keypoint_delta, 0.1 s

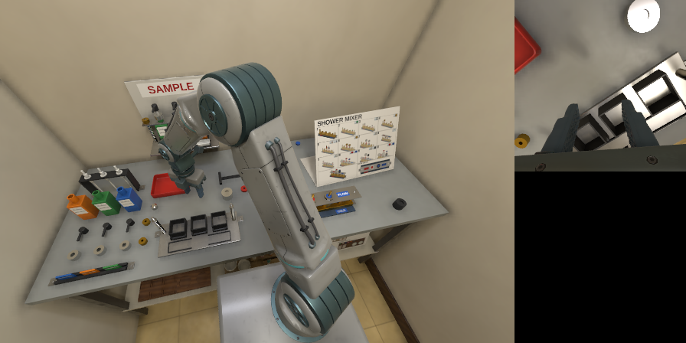R -234 602 426, 0 100 0, 95 0 -32, 47. Base. Head -12 49. Camera 736, 0 75 66, 100 0 0

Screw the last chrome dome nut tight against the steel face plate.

R454512503494500479501500519 B500500500
